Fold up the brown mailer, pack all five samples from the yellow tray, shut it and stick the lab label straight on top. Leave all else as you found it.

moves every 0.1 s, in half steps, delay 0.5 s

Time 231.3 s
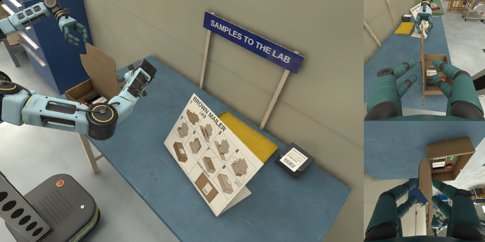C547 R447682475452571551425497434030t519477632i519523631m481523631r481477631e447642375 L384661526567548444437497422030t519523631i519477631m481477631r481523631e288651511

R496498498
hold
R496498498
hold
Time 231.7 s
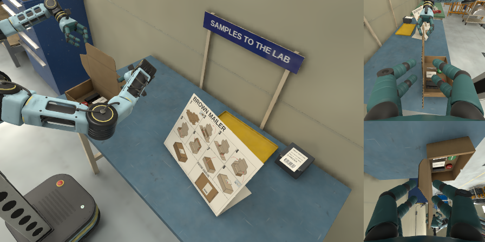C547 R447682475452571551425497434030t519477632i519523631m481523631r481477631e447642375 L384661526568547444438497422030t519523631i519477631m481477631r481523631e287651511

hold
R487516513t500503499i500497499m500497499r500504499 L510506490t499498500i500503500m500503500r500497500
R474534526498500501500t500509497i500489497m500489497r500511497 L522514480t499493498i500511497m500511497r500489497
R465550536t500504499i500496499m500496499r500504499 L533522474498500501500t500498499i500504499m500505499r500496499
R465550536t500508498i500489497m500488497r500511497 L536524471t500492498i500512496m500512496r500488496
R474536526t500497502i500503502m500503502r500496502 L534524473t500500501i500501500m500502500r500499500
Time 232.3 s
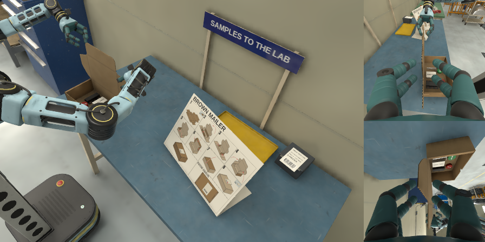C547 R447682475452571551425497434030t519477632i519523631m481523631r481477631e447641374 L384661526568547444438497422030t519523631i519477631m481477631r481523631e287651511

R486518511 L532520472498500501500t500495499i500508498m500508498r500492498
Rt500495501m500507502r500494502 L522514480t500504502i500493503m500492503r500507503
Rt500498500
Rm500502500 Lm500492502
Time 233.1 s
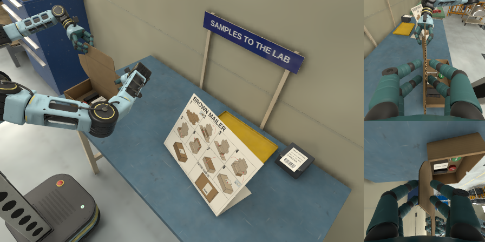C547 R441691482452571551425496434023t519480631i519519631m481520631r481481631e445646381 L394667519567547443438495422019t518518631i519484630m481484630r481516630e293654509

Rt500505500i500495500m500495500r500505500 Lt500495500i500505500m500505500r500495500
Rt500505500i500495500m500495500r500505500 Lt500495500i500505500m500505500r500495500
Rt500499500i500495500m500500499r500505500 Lt500495500i500505500m500505500r500495500
Ri500495500r500505500 Lt500495500i500505500m500505500r500495500
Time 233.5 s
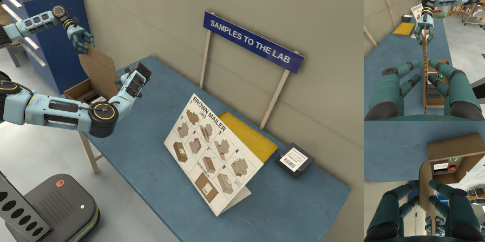C547 R441691482452571551425496434014t519485631i519515631m481516631r481485631e445646381 L394667519567547443438495422013t518515631i519485631m481485631r481514631e293654509

Ri500495500r500505500 Lt500495500i500503500m500505500r500497500
Rt500504498i500496498m500494498r500504498 Lt500495497i500509496m500508496r500491496
Rt500511496i500488494m500485495r500511494 Lt500490494i500517490m500516491r500483490
Rt500516493i500481488m500478490r500518489 Lt500486491i500524485m500523485r500476485
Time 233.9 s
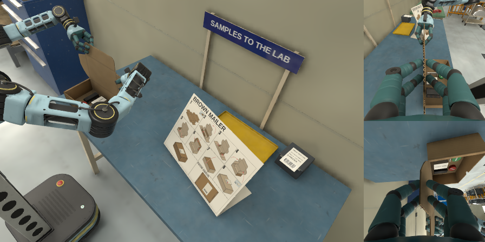C547 R441691482452571551425497434005t519488631i519510631m481514632r481490631e445646381 L394667519567547443438495422002t518509631i519491631m481491631r481509631e293654509

Rt500515493i500480488m500477489r500519489 L496498498503500498500i500523486m500522486r500477486
R499498498i500480488r500518489 L492498493513500490500i500522487m500522487r500478487
Rm500479489 L487498487525500480500t500487493e461508496
L483500482534500473500
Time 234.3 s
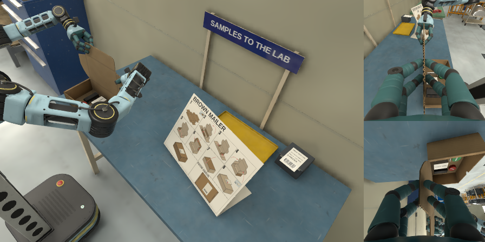C547 R441691482452571551425496434000t519489630i519505630m481512630r481496630e445646381 L394667519567547443438495422000t518507631i519492631m481493631r481507631e293654509

Ri500481488 L482500481539500469500
L483502482539500469500
L485504484539502469500
L485508484539502469500t500488494m500520488
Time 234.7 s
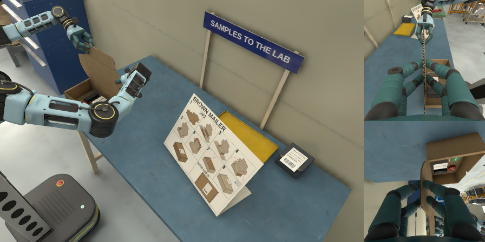C547 R441691482452571551425496434000t519491630i519504630m481510630r481496629e445646381 L394667518570547446438502422000t518506630i519493630m481493630r481507631e290655509

L485510484541502468500
L485512484541502468500
L486512486541502468500
L486514486539502469500
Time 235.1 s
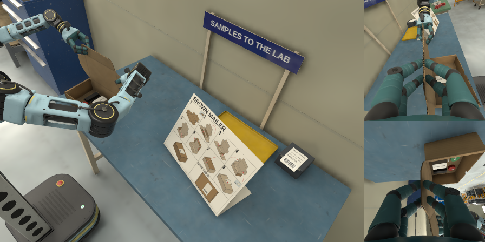C547 R441691482452571551425497434000t519491630i519504630m481510630r481496629e445646381 L391667516578545457441530425000t519505629i519492631m481495630r481508631e281658506

L487516487539500469500
L488518489541500468500
L487520490541502468500
L488522492541502468500e477530465
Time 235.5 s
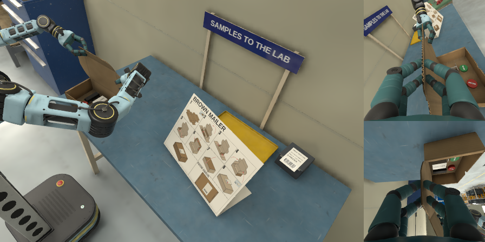C547 R441691482452571551425497434000t519491630i519504630m481510630r481496629e445646381 L389669513586539466449557436000t519505629i519492631m481495630r481508631e273661503

L489522493539502469500
L492524493539500469500i500525486
L491524495539500469500r500476486
L492524496539500469500
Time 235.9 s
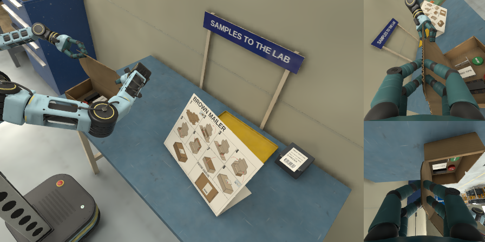C547 R441691482452571551425497434000t519491630i519504630m481510630r481496629e445646381 L388671511592530474461578451000t519505629i519492631m481495630r481508631e267665497

L493524495539502469500
L495526497539500469500
L496526498539500469500
L496526501539500469500
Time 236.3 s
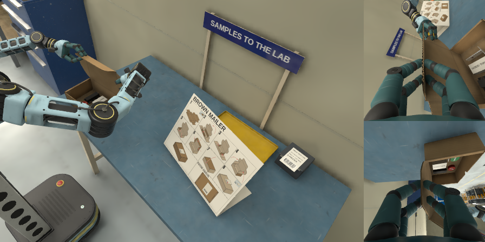C547 R441691482452571551425497434000t519491630i519504630m481510630r481496629e445646381 L387674510596518479477593471000t519505630i519492631m481494630r481507630e264671491

L497524502539502469500
L498526501539500469500
Rt500513494i500481489m500478488 L500524503539500469500
L501524504539500469500
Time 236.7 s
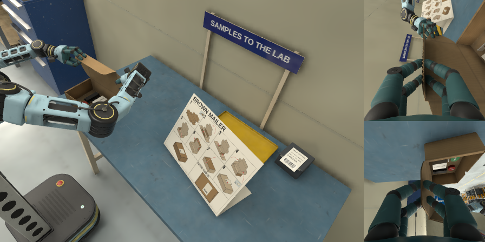C547 R441691482452571551425497434000t519491630i519504630m481510630r481496629e445646381 L386677509598504482494600493000t519505630i519492631m481494630r481507630e266679480

L499524506539500469500i500525485r500478487
L501524507540500470500
L503522508540500470500
L505522509540500470500e553502509
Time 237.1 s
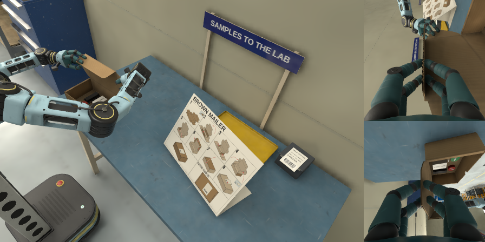C547 R441691482452571551425496434000t519491630i519504630m481510630r481496629e445646381 L387681510598490481513598516000t519505630i519492631m481493630r481506630e273686471

L505520509534500473500e548498515
L501510504514500489500
L496498498491500507500
L491490492473500524500t500489495m500522487
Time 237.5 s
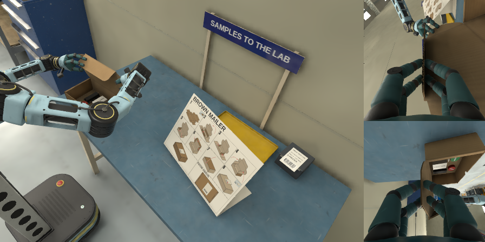C547 R441691482452571551425497434000t519491630i519504630m481510630r481496629e445646381 L387684510595477477530588538000t519505630i519492631m481493630r481506630e282689468

L488484492464500529500
L490482490461500531500
L491482492462500530500
L493488495473502521500
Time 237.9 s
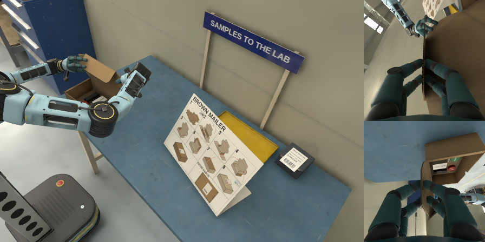C547 R441691482452571551425496434000t519491630i519504630m481510630r481496629e445646381 L388685511592471475538580547000t519506630i519492631m481493630r481506630e287689469

hold
hold
hold
L496500498500500500500
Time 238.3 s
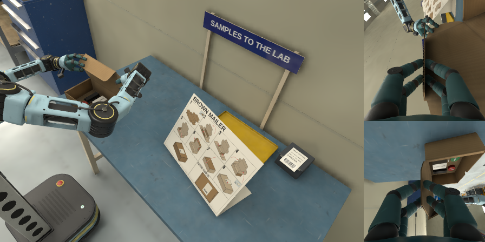C547 R441691482452571551425496434000t519491630i519504630m481510630r481496629e445646381 L387682510596483480522593529000t519506630i519493631m481493630r481506630e278688469

hold
hold
L496494498487500510500
L496488498475500520500t500491496i500518490m500517491r500484492
L495482497464500529500t500497498i500507497m500506497r500494497e457472542
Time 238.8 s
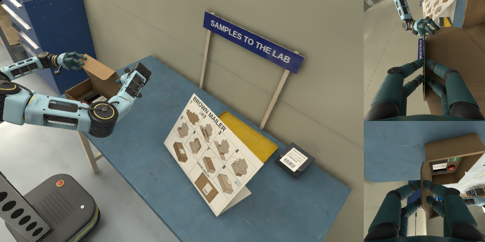C547 R441691482452571551425497434000t519491630i519504630m481510630r481496629e445646381 L387682510597486480518596523000t519506630i519493631m481493630r481506630e276687470

Ri500482489m500477487r500517490 L493480498461500531500t500501500i500499500m500499500r500501500e455464553
L496478498461500531500t500503500i500497500m500497500r500503500e459458558
L497478500461500531500t500505500i500495500m500496500r500505500e468456559
L498478501462500530500t500515500i500486499m500485500r500515500e476454560
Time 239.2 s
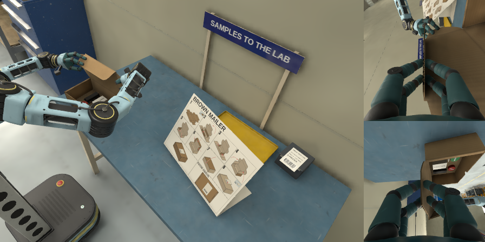C547 R441691482452571551425497434000t519491630i519504630m481510630r481496629e445646381 L387681510597488481515597520000t519506630i519493631m481493630r481506630e274686471

L497480502464500529500i500484499e482454558
L492480503467500526500m500490500e483454552
L482478507469502522500i500496500r500504500e481456543
L466478509475502517500i500501500m500499500e473460527
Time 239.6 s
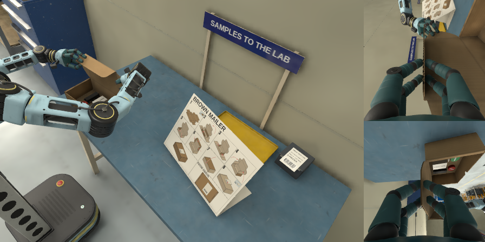C547 R441691482452571551425497434000t519491630i519504630m481510630r481496629e445646381 L386678510598502482498600498003t519508630i519489631m481490631r481509631e266680480

L450478511484500512500
L440482512492500506500
L439484513500502503500
L453490512513508500500
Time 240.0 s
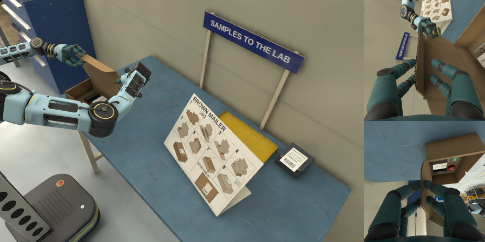C547 R441691482452571551425496434000t519491630i519504630m481510630r481496629e445646381 L386675510597514481481595477032t519522630i519474631m481477631r481522631e263672489

L473494514527516499500
L488498514537520499500
L492498516543522499500
L492500516543522499500
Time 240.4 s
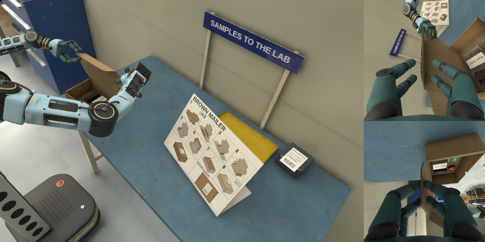C547 R441691482452571551425496434000t519491630i519505630m481510630r481496629e445646381 L378672512596519479474591468031t519523630i519476631m481477631r481523631e255666490

L490500516543522499500
L490502516543522499500
L492504516543522499500
L494504515542522498500
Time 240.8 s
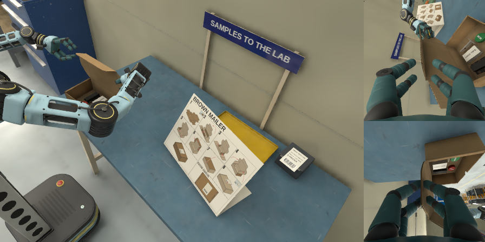C547 R441691482452571551425496434000t519491630i519505630m481510630r481496629e445646381 L373671515594523474473595484031t519523630i519476631m481477631r481523631e256665491

L498504514542524498500
L500504516542524498500
L502504516542524498500
L502504519542524498500
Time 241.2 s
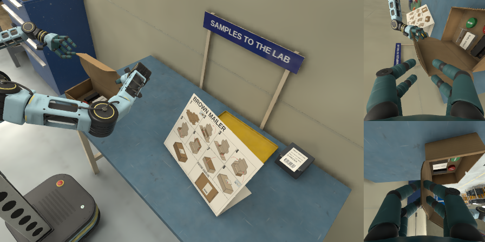C547 R441691482452571551425496434000t519491630i519505630m481510630r481496629e445646381 L371672518590529469473596512031t519523630i519476631m481477631r481523631e259665493

L502506519542524498500
L499506518542524498500
L497508518540524499500
L494508518540524499500
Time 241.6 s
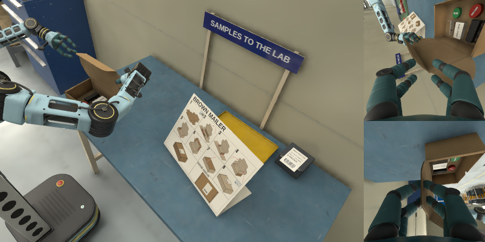C547 R441691482452571551425496434000t519491630i519505630m481510630r481496629e445646381 L371673521586536464478590539031t519523630i519476631m481477631r481523631e263665496

L492508519540526499500
L491510517539526497500
L491510517539528497500
L491510515539528497500
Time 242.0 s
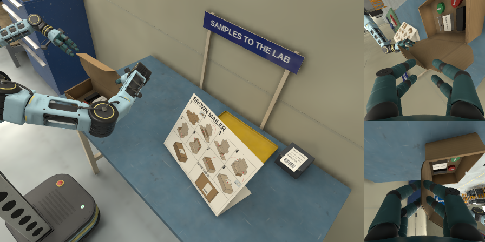C547 R441691482452571551425496434000t519491630i519505630m481510630r481496629e445646381 L372674524581544462487578562031t519523630i519476631m481477631r481523631e268664499

L491510515539528497500
L493510513539528497500
Ri500482490m500477486 L496510514539530497500
L500510513537530496500
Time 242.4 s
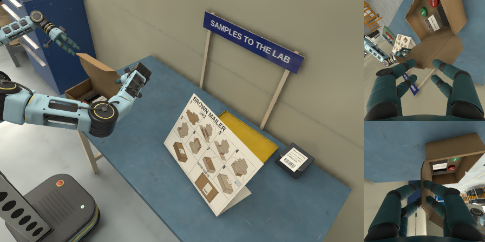C547 R441691482452571551425496434000t519491630i519505630m481510630r481496629e445646381 L370676528576552461499561579031t519523630i519476631m481477631r481523631e271662501

L502510512536530497500
L506510511536530497500
L506510508536530497500
L509512505536532494500
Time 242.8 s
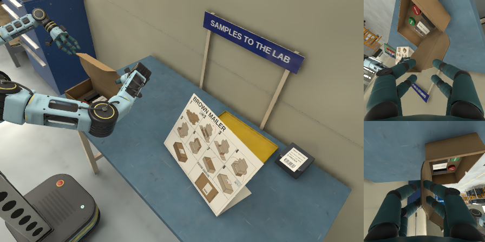C547 R441691482452571551425496434000t519491630i519505630m481510630r481496629e445646381 L369678531570559461515542590031t519523630i519476631m481477631r481523631e273660503

L510510503533530494500
L508508501523522497500
hold
hold
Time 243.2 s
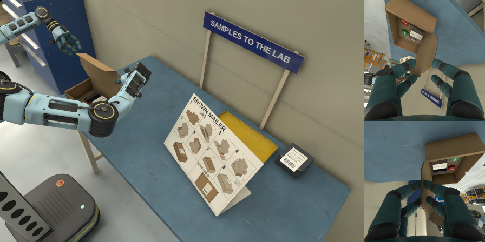C547 R441691482452571551425496434000t519491630i519505630m481509630r481496629e445646381 L370680533565566462532522592031t519523630i519476631m481477631r481523631e277659505

hold
hold
hold
L498498497
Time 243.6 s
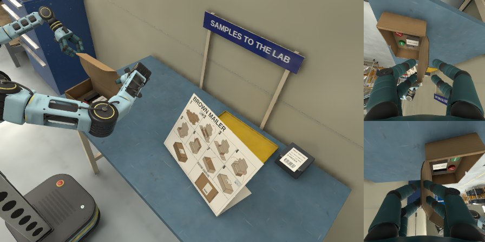C547 R441691482452571551425496434000t519491630i519505630m481509630r481496629e445646381 L371682534561571464547505588031t519523630i519476631m481477631r481523631e280659506

hold
L496498498
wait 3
L510516490503500498500t500496500i500504500m500504500r500497500
L522534483505498496500
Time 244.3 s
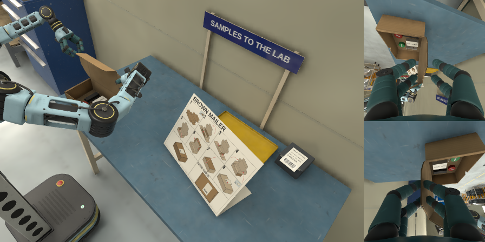C547 R441691482452571551425496434000t519491630i519505630m481509630r481496629e445646381 L371682534560571464548504588031t519523630i519476631m481477631r481523631e280659506

L531548475505496496500
L531548475505496496500t500498500i500505499m500506499r500494499
L522532483t500500501i500501500m500501500r500499500
Lt500496499i500507498m500508498r500492498
L502504496t500500501i500499501m500498501r500501501
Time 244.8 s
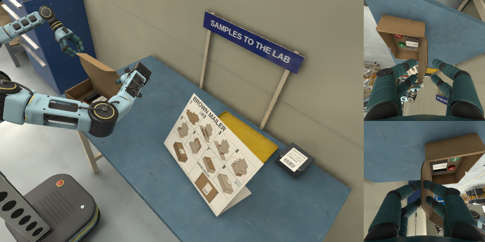C547 R441691482452571551425496434000t519491630i519505630m481509630r481496629e445646381 L372684534561571464548503588027t519521630i519478631m481478631r481521631e280660505

Lt500496501i500503501m500504501r500497501
Lt500497501r500498501
Lt500495500i500504500m500505500r500496500
Lt500494500i500505500m500506500r500495500
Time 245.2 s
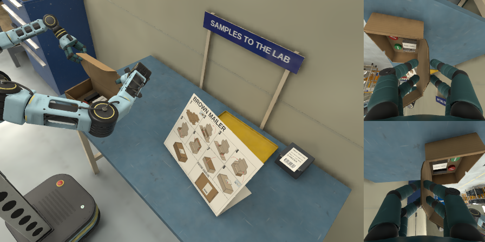C547 R441691482452571551425496434000t519491630i519505630m481509630r481496629e445646381 L377691531563571467546501589021t519519631i519481630m481482631r481518630e281663503

Lt500494500m500506500r500495500
Lt500496500i500504500m500505500r500496500
Lt500500499i500504500m500506500r500495500
Lt500501499i500504500m500501499r500495500
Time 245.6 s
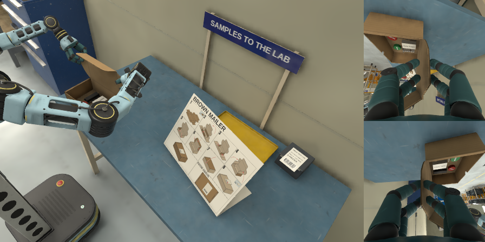C547 R441691482452571551425496434000t519491630i519505630m481509630r481496629e445646381 L377691530563571467546500589014t519515631i519484631m481486631r481514631e281663503

Li500504500m500500499r500495500
Li500504500r500501500
Ri500483491m500477486 Lt500497499i500503499m500507498r500495498
Lt500491496i500511494m500516493r500486493
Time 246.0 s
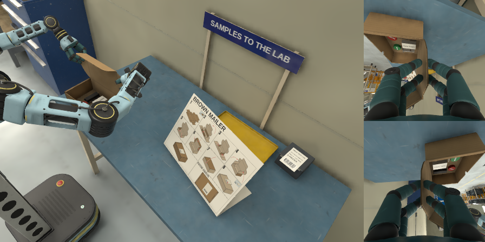C547 R441691482452571551425496434000t519491630i519505630m481509630r481496629e445646381 L377691530563571467546500589005t519510632i519489631m481491632r481509631e281663503

Lt500486494i500519489m500523488r500478488
Lt500485493i500520488m500525486r500476486
R498498497501502502500 L498498497500498500500m500524486e495494504
R485498491503510498500 L491498489503484500500
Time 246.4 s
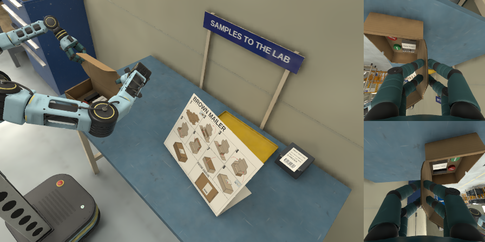C547 R441691482452571551425496434000t519491630i519505630m481509630r481496629e445646381 L377691530563571467546500589002t519511631i519493631m481490631r481508632e281663503

R473498486508518494500 L485498478503470500500
R464498480508530494500 L484498470502458499500
R464498480508538497500e506484437 L485498468502454496500
R466500483506544498500t500512495r500519489 L492500471502454496500
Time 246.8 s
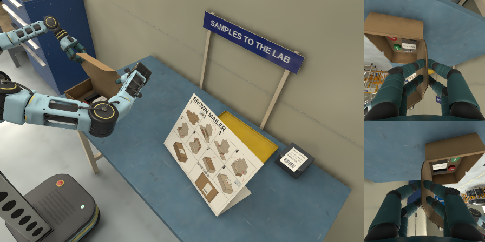C547 R441691482452571551425496434000t519491630i519505630m481509630r481496629e445646381 L377692530563571467546501589000t519508630i519495630m481493631r481506631e281663503

R470500488507546499500 L496500473502454496500
R471500490506548501500 L499500473502454496500
R471500492506546501500 L500500472502454496500
R469502494507546499500 L503500472502454496500
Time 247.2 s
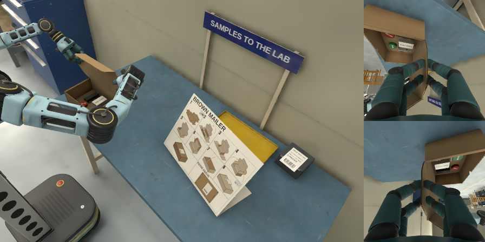C547 R437691480463571560416501446000t519491630i519505630m481508629r481495630e446645371 L375692527568571482527499596000t519509630i519495630m481493631r481506631e270663500

R469502494507546499500 L503502472503454495500
R468502495510546500500 L504502473502454493500
R470502498510546500500 L504502473504454492500
R472504500510546500500m500480488r500520489 L507502474504454492500
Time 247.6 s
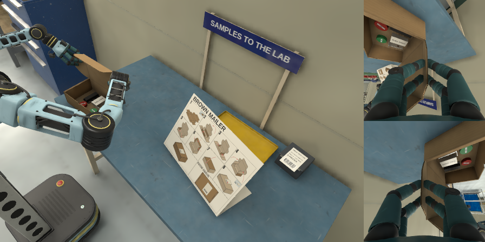C547 R434692478482570569404503472000t519491630i519505630m481508629r481494630e446642364 L373692524572570502500497600000t519508630i519495630m481493631r481506631e262664497

R473504501510548500500 L507502474504454492500
R473504501512548498500 L507504474504454492500
R473504504512548498500 L507504474503454490500
R474504503513548500500 L508504475504454489500e541556436
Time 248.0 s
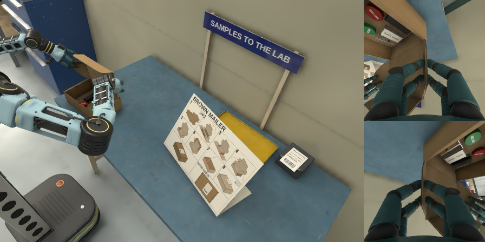C547 R431692476502567574400505499000t519491630i519505630m481507629r481494630e445644361 L373692520570567523473496596000t519508630i519495630m481494631r481507631e261668492

R475504504513548500500 L508504478504454489500e546554435
R474504503514546499500m500481488r500521487 L509504475504456489500e549548433
R475504504514546499500 L507506477506456488500e550542437
R475504504514546499500r500522486 L508506478506454488500
